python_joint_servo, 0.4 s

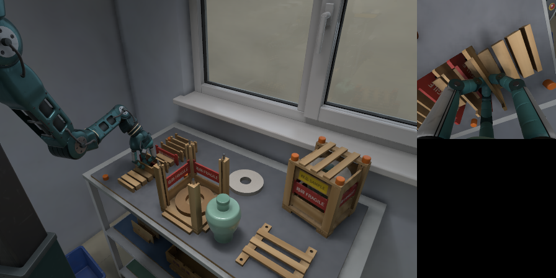R joints 7 13 77 -40 -85 -95, 449 -119 66, 0 0 -100, 1 100 0, 2, tips 0 -7 150, 11 7 153, -6 4 149. Torso joints 823. Base. Camera -435 -560 775, 83 15 -53, 16 -99 -4
arm.servo_j([0.130, 0.229, 1.340, -0.692, -1.491, -1.666])
arm.gripper.move(0.002)
arm.move_thumb(0.000, -0.007, 0.150)
arm.move_index(0.011, 0.007, 0.153)
arm.move_middle(-0.006, 0.004, 0.149)
torso.move(0.823)
base.move(0.000, 0.000, 0.000)

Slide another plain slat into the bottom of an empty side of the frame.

arm.servo_j([0.201, 0.180, 1.694, -0.688, -1.679, -1.924])
arm.gripper.move(0.003)
arm.move_thumb(0.000, 0.004, 0.143)
arm.move_index(-0.013, -0.007, 0.137)
arm.move_middle(0.009, -0.005, 0.138)
